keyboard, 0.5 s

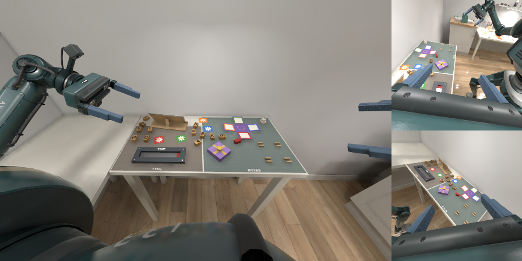R 379 186 232, -54 48 69, 55 -42 72, 110. L -194 187 331, 91 41 -3, -6 6 -100, 110. Base. Camera 1333, 0 65 76, 100 0 0

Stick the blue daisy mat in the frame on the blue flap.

B 86 -43 2.3
